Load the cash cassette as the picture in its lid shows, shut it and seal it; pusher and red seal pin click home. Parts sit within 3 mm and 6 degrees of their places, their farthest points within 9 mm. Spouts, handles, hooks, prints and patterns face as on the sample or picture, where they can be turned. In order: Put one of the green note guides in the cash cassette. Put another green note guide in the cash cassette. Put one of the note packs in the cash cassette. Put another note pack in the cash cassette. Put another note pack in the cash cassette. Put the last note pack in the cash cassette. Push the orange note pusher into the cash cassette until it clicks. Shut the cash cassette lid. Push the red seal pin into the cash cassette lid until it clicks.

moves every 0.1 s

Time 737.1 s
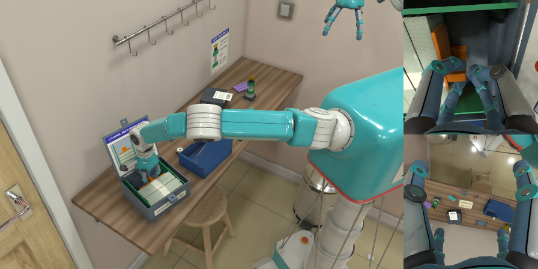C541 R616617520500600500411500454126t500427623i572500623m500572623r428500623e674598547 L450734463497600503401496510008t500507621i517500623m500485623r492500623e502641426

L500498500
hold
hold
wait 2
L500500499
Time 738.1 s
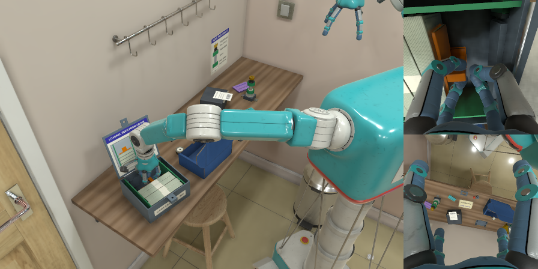C541 R617617520500600500411500454126t500427623i572500623m500572623r428500623e674598547 L450736463497600503401496510008t500507621i516500623m500485623r492500623e502642426

L500504499
L500505499
L500507499
L500508499
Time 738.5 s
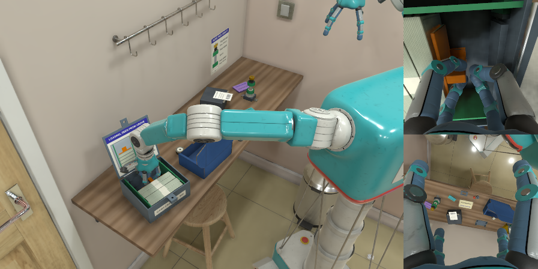C541 R617617520500600500411500454126t500427623i572500623m500572623r428500623e674598547 L450737463496600503401496509007t500507621i516500623m500486623r492500623e502643427

L500510499m500505498
L500512498
L500512498
L500513498
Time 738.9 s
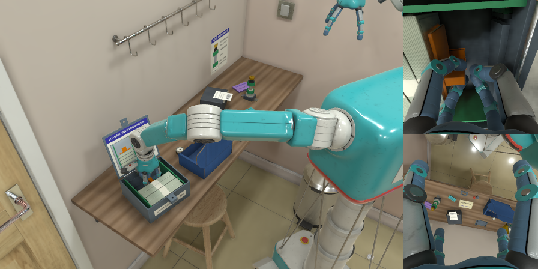C541 R617617520500600500411500454126t500427623i572500623m500572623r428500623e674598547 L450738463497600503400496509007t500507621i516500623m500486622r492500623e502644428

L500514498
L501513497
hold
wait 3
L501507496
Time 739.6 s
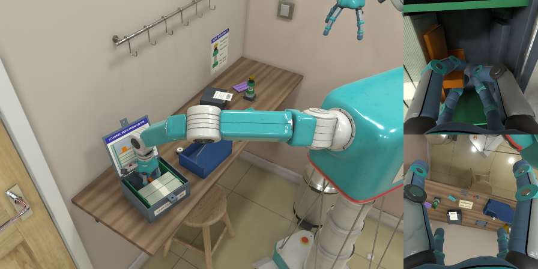C541 R617617520500600500411500454126t500427623i572500623m500572623r428500623e674598547 L450739464497600503400497509006t500507621i517500623m500487622r492500623e501645429

R498499499 L501505496
L501502496
L501500496
L501500496
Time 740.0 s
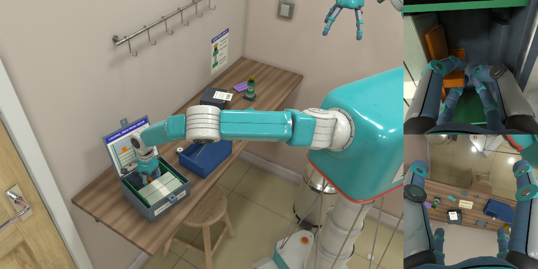C541 R617617520500600500411500454126t500427623i572500623m500572623r428500623e674598547 L450739464497600503400497509007t500507621i517500623m500486622r492500623e502644428

hold
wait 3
L501499497
L501498497
L501498497
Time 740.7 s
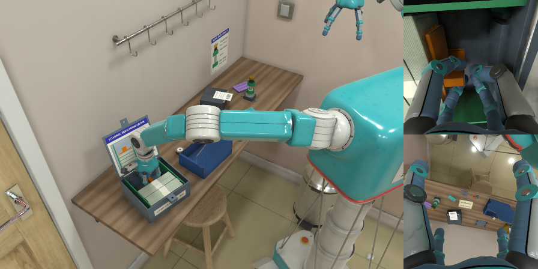C541 R616617520500600500411500454126t500427623i572500623m500572623r428500623e674598547 L450738464497600503401496509007t500507621i517500623m500486623r492500623e502644428

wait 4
L501500497
L501502497
L501504497
L501506497
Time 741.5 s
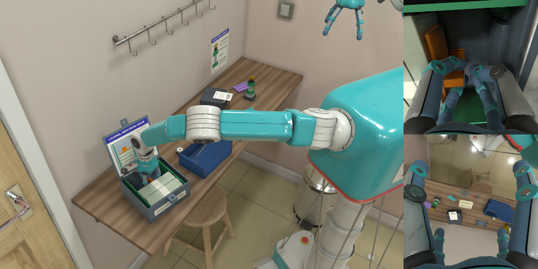C541 R617617520500600500411500454126t500427623i572500623m500572623r428500623e674598547 L450739464497600504400496509007t500507621i517500623m500487622r492500623e502644428

L501508497
L501510497
L501512496
L501514496
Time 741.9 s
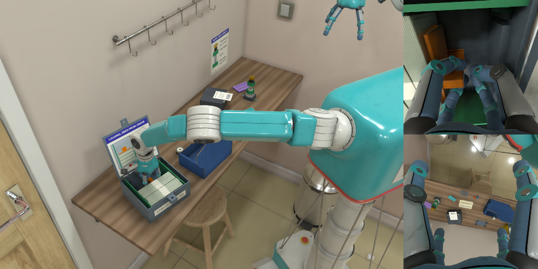C541 R617617520500600500411500454126t500427623i572500623m500572623r428500623e674598547 L450739464497600504400497509006t500507621i517500623m500487622r492500623e501645428

L501516496
L501517496
L502518495
L502516494
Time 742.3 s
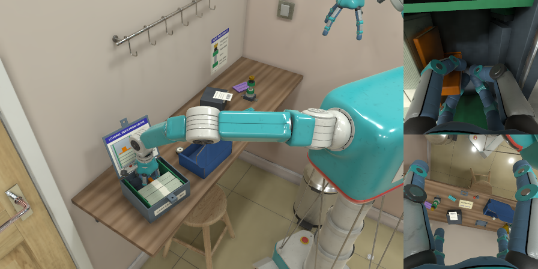C541 R617618521500600500411500454126t500427623i572500623m500572623r428500623e674598547 L450742464497600503400497509003t500507621i517500623m500490621r492500623e501647430

L503515494
L504516494t500497498i492500497m500503499r505500497
L504517494t500488493i479500489m500515491r519500487
Lt500479484i468500476m500526478r531500472
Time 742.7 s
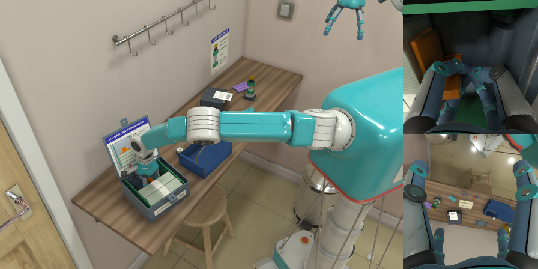C541 R617617520500600500411500454126t500427623i572500623m500572623r428500623e674598547 L449743464496600503400496509000t500504620i511500621m500494620r493500622e501648430

Lt500476481i467500471m500529473r535500465
Li469500473m500528474
Li471500475r535500466
L504511495m500527475
L503509496t500477482r536500466
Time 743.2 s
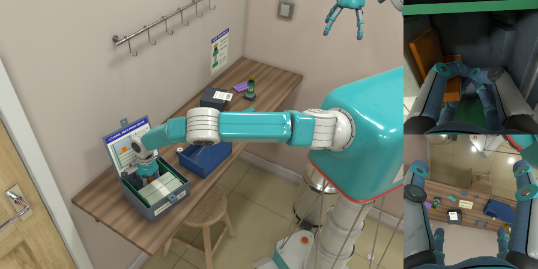C541 R617617520500600500411500454126t500427623i572500623m500572623r428500623e674598547 L449744464496600504400496508000t500502620i508500619m500494619r494500622e501648430

L502506496
L502502497
L501497498t500477481r536500465
L501491498t500476481r537500465
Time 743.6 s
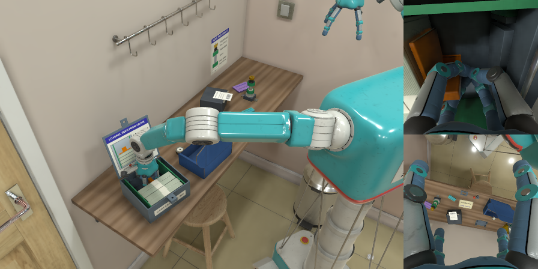C541 R616617520500600500411500454126t500427623i572500623m500572623r428500623e674598547 L449743464497600503400496509000t500502620i507500619m500494619r494500622e501647430

L501484498
L502476497
L503471496t500476480r537500464
L503479495t500501502i502500504m500498504r503500500
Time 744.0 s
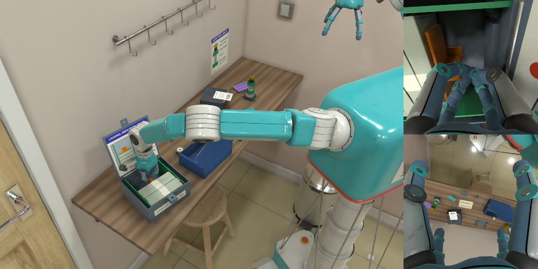C541 R616617520500600500411500454126t500427623i572500623m500572623r428500623e674598547 L449734464496600504401496510000t500502621i507500619m500494619r494500623e502642427

L503489495
Lr504500500
Li497500501m500503501
L500499499500500500500i496500501m500504501
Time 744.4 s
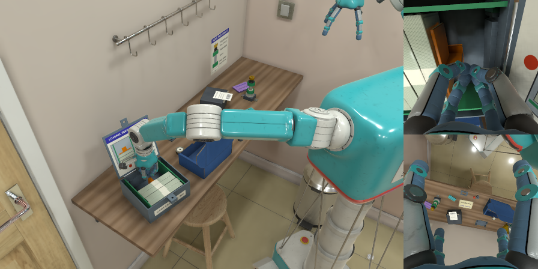C541 R616617521500600500411500454126t500427623i572500623m500572623r428500623e674598547 L450733464496600504401496510000t500505624i508500623m500493623r491500626e502641425

Lm500505500
Lt500496498i494500498m500505498r510500495
Lt500484490i479500485m500521485r526500482
Lt500475481i467500471m500533470r538500467
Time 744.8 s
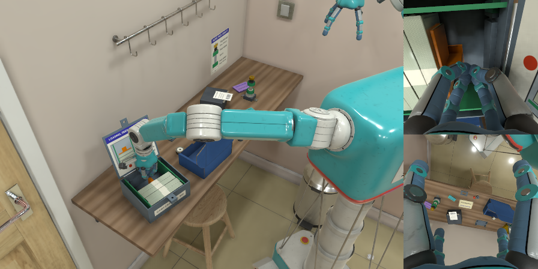C541 R616617520500600500411500454126t500427623i572500623m500572623r428500623e674598547 L449733464496600504401496510000t500504624i507500624m500495623r493500625e502641426

L501497499t500474478i465500466m500535466r539500462
L501490499t500490489i481500482m500519482r522500480
L501482499t500516499i512500498m500488498r492500496
L501474499t500537501i533500501m500466501r465500499
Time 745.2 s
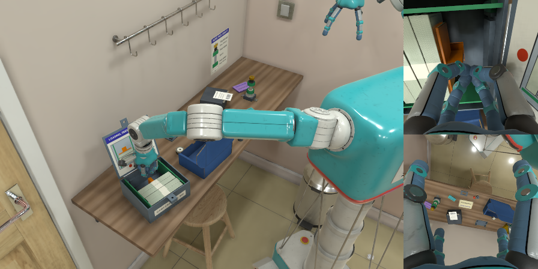C541 R616617520500600500411500454126t500427623i572500623m500572623r428500623e674598547 L450728464496600504401496510003t500509621i510500620m500493620r491500622e503639424

L502467499t500533502i536500503m500465503r463500501
L501460499502500501500t500527501m500470503r469500502
L501455499503499502500i515500500m500484500r485500500
L501452499504499504500
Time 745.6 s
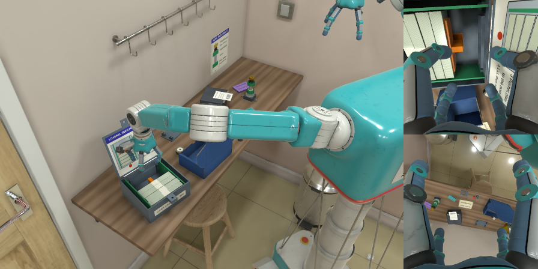C541 R616617520500600500411500454126t500427623i572500623m500572623r428500623e674598547 L450710463493600507401493509069t500542623i542500624m500460624r458500624e505633417

L501450499506499505500
L501451499507498505500i500500499
L501455498507498505500t500499500i499500500
L501463499506499505500m500501500r501500499
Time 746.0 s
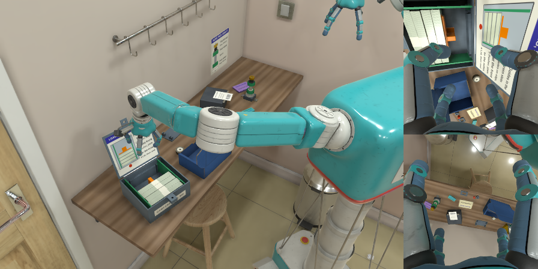C541 R617617520500600500411500454126t500427623i572500623m500572623r428500623e674598547 L450690463485597517401484505072t500543623i542500623m500458623r457500624e510629405

L499471502504499504500i499500500
L494479510504499503500
L488486519504499503500
L482494522504500503500
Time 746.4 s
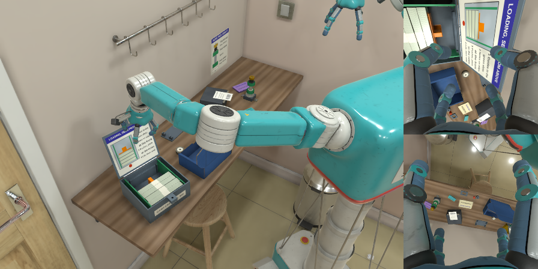C541 R617617520500600500411500454126t500427623i572500623m500572623r428500623e674598547 L446682469480595522402479503070t500542623i542500623m500458623r458500623e510628405

L479500521504500503500
L482502516503499502500
L487502510502499502500
L493500504
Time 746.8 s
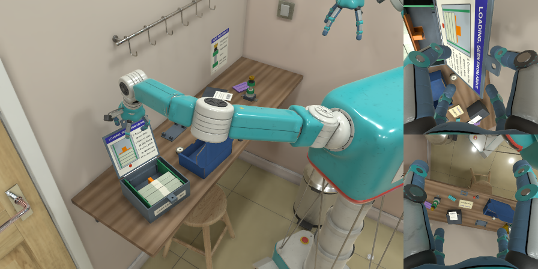C541 R616617520500600500411500454126t500427623i572500623m500572623r428500623e674598547 L439683475477594526403476501070t500542623i542500623m500458623r458500623e507628414

hold
hold
L500500500
L496505504e498499509
L493510507e496499516
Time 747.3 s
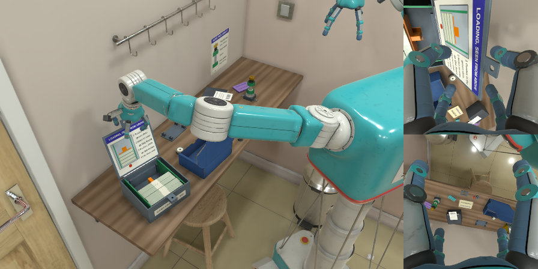C541 R617617520500600500411500454126t500427623i572500623m500572623r428500623e674598547 L438684476477594525403476501070t500542623i542500623m500458623r458500623e506628416

L493515507500500500500e496502515
L497519504e496506509
L505516494
L513508485500500500500
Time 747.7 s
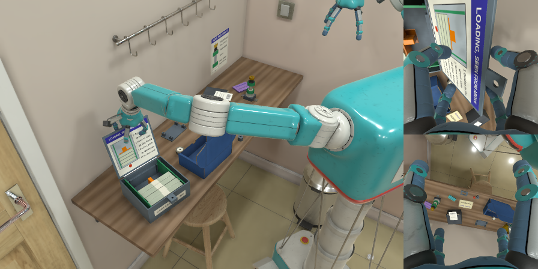C541 R616618521500600500411500454126t500427623i572500623m500572623r428500623e674598547 L437692478477594525403476501070t500542623i542500623m500458623r458500623e505630419

L520499477
L524495473
L526496472501500500500
L525499473502500501500
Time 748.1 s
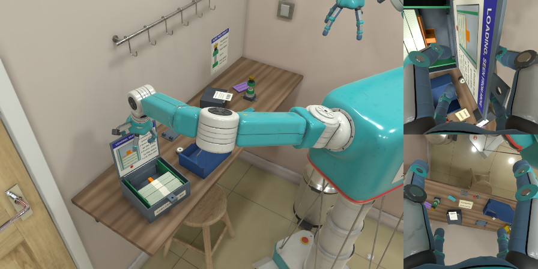C541 R617617520500600500411500454126t500427623i572500623m500572623r428500623e674598547 L446691467476594526403475501071t500542623i542500623m500458623r458500623e511629403

L524503473503500503500t500499500
L524508473505500504500
L523515475506500505500
L521521478507500506500e522507469
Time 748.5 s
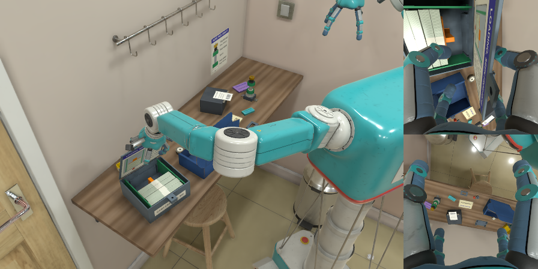C541 R617617520500600500411500454126t500427623i572500623m500572623r428500623e674598547 L456695456470590532405469499070t500542623i542500623m500458623r458500623e520630386

L518525481507500505500
L516527483506500505500
L514530484505500504500
L512531487504500503500
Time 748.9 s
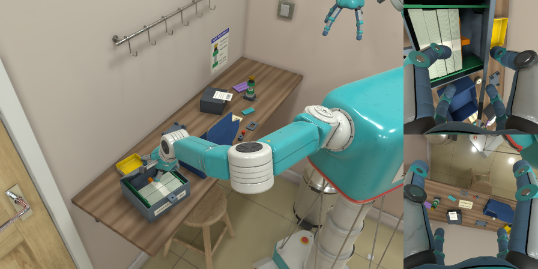C541 R617617520500600500411500454126t500427623i572500623m500572623r428500623e674598547 L463707448464584540408462496070t500542623i542500623m500458623r458500623e527632378

L509531490502500503500
L507529492501500502500
L506522494
L504514495
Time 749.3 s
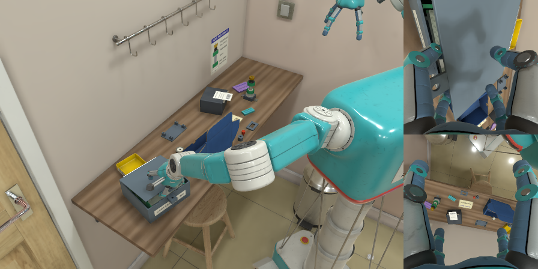C541 R616617520500600500411500454126t500427623i572500623m500572623r428500623e674598547 L467720445461582542409459495070t500542623i542500623m500458623r458500623e526631379

L504509495
L505506494
L507504493
L507503492e503497498
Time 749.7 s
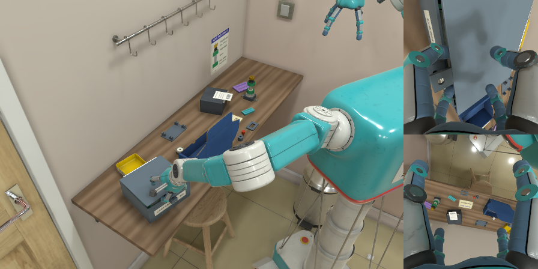C541 R616617520500600500411500454126t500427623i572500623m500572623r428500623e674598547 L469724442461582542409459495069t500542623i542500623m500459623r458500623e526632379

L508504490499500499500e501494501
L509505490498500498500e500492503
L511506489497500496500e500493503
L511507488496500496500
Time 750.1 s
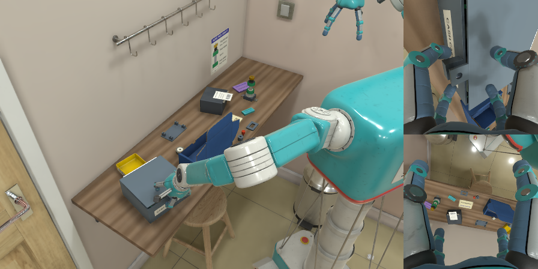C541 R617618520500600500411500454126t500427623i572500623m500572623r428500623e674598547 L473727438464585540407463496069t500542623i542500623m500459623r458500623e527629379

L508507490497500497500
L504507494498500499500
L502507498
L501506499
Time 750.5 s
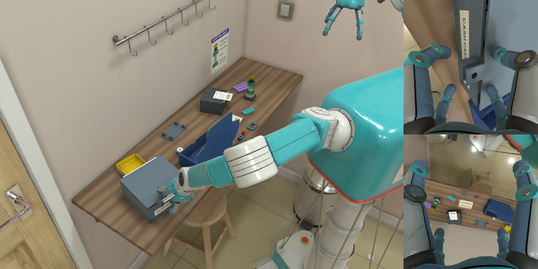C541 R617617520500600500411500454126t500427623i572500623m500572623r428500623e674598547 L475730435466586537407464497069t500542623i542500623m500459623r458500622e527629379

L500505499499500499500r501500501
L500504499
Lr502500502
hold
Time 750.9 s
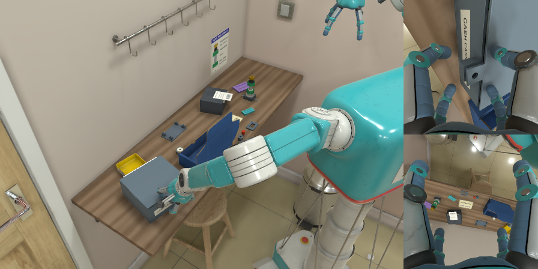C541 R617617520500600500411500454126t500427623i572500623m500572623r428500623e674598547 L475730435466586538407464497070t500542623i542500623m500459623r457500622e526629380

L500504499
L500506500r503500502
L500507500
L500508500
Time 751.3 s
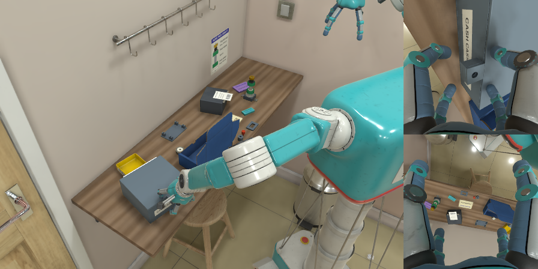C541 R617617520500600500411500454126t500427623i572500623m500572623r428500623e674598547 L476731435466586538407464496069t500542623i542500623m500459623r457500623e526630380

L500508500r503500501
L500510500
L500512500r504500501
L500514500
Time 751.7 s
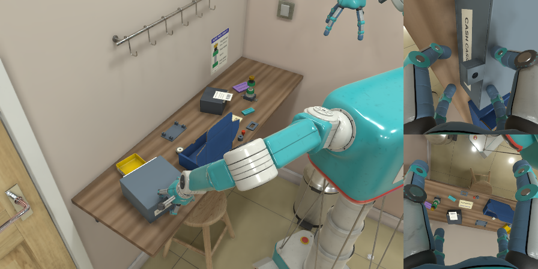C541 R617617520500600500411500454126t500427623i572500623m500572623r428500623e674598547 L475731435464585540407463495070t500542623i542500623m500459623r457500622e526631379

L500515499r504500502
L498500500500500499500
Lt500499501r505500503
L497501502
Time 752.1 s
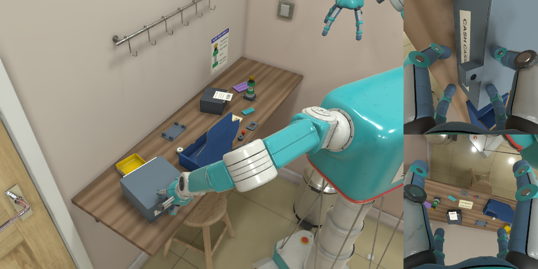C541 R616618520500600500411500454126t500427623i572500623m500572623r428500623e674598547 L475731436464584542407463494070t500542623i542500623m500459623r458500624e527631379

Lr503500500
Lr503500500
hold
R499498500 L500500499r503500500
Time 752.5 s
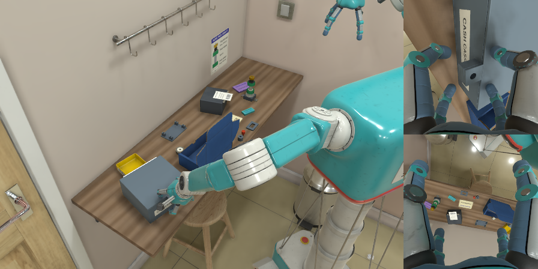C541 R617617520500600500411500454126t500427623i572500623m500572623r428500623e674598547 L475731436465584541407463495069t500542623i542500623m500459623r458500624e526631379

R500493500e500494500 L500495499e501498498
R500484499e500485500 L500486500r503500499e502492496
R500477498e500479499 L500477500r501500499e502483496
R501474499e500478498 L501474499r499500499e502478498
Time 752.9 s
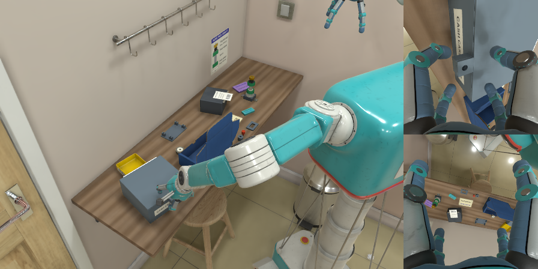C541 R617610520500600500411500454126t500427623i572500623m500572623r428500623e674593547 L475724436465585540407464495069t500541623i542500623m500459623r461500623e527627378

R501476500e500479499 L500476499r498500500e502479499
R500480500e500481500 L500479500r498500500e500481499
R500486500e501483503 L500485500e498485500
R500493500e501491503 Le498493500
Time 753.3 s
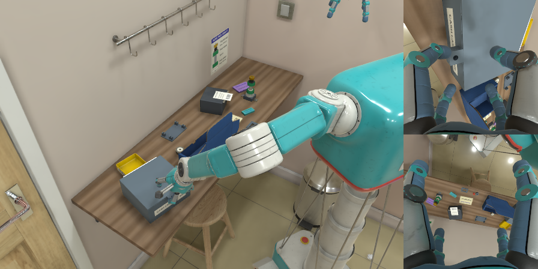C541 R617602520500600500411500454126t500427623i572500623m500572623r428500623e674584547 L475717436465585540407464495069t500541623i542500623m500459623r459500623e527619377

hold
L500499499
hold
hold
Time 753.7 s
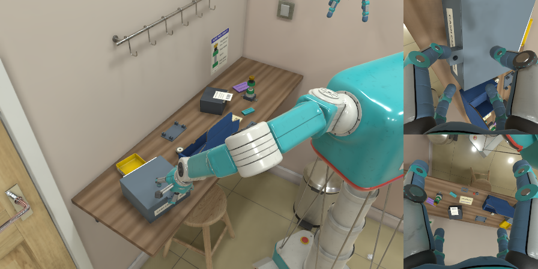C541 R616602520500600500411500454126t500427623i572500623m500572623r428500623e674583547 L475717436465585540407464495069t500541623i542500623m500459623r459500623e527618378

L497498509e495501504
L494497520e487500513
L490496533499501500500e479497524
L489496543498502501500e473496535
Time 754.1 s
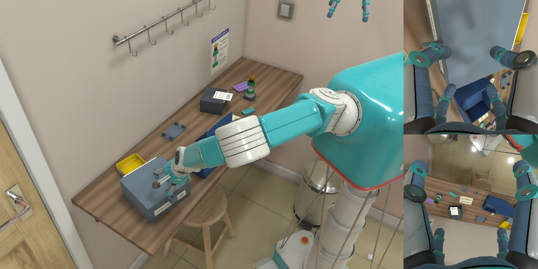C541 R616602520500600500411500454126t500427623i572500623m500572623r428500623e674583547 L472716446465585540407464496069t500541623i542500623m500459623r459500623e522618383

L490495550495505501500e472495541
L491495552493508501500
L495496554492510501500
L499497555492511501500t500496500i496500500m500504500r504500500e480506542
